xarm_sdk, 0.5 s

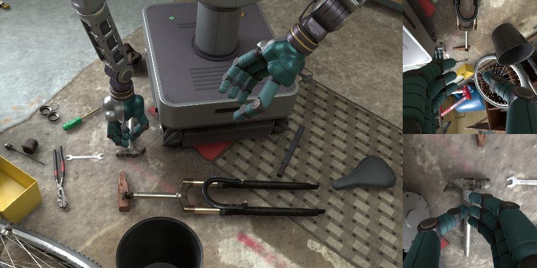R 230 -390 46, 0 3 -100, -9 -100 -3, 0, tips 0 -18 231, 37 9 233, 0 9 234, -37 6 234. L 536 -76 502, 2 -58 -81, 99 -11 11, 70, tips 0 50 232, 37 -48 235, 0 -48 235, -37 -47 234. Camera 1372 -420 1402, -62 18 -76, 20 98 7
right.set_servo_cartesian([230.4, -389.5, 45.6, -178.5, 0.2, -5.4])
right.set_gripper_position(0)
right.move_thumb(0.0, -18.0, 231.1)
right.move_index(36.8, 9.4, 233.5)
right.move_middle(0.0, 8.7, 234.0)
right.move_ring(-36.8, 6.0, 234.3)
left.set_servo_cartesian([535.6, -76.3, 502.2, 172.5, 34.8, 79.5])
left.set_gripper_position(294)
left.move_thumb(0.0, 50.3, 232.1)
left.move_index(36.8, -47.7, 234.8)
left.move_middle(0.0, -47.9, 234.7)
left.move_ring(-36.8, -47.4, 234.5)

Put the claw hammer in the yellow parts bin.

right.set_servo_cartesian([230.6, -394.2, 73.0, -179.3, 0.1, -5.4])
right.set_gripper_position(8)
right.move_thumb(0.0, -20.7, 230.5)
right.move_index(36.9, 15.3, 234.5)
right.move_middle(0.0, 14.7, 234.0)
right.move_ring(-36.9, 12.6, 234.4)
left.set_servo_cartesian([535.5, -76.5, 502.2, 172.6, 34.8, 79.5])
left.set_gripper_position(295)
left.move_thumb(0.0, 50.5, 232.0)
left.move_index(36.9, -47.8, 234.7)
left.move_ring(-36.9, -47.5, 234.4)
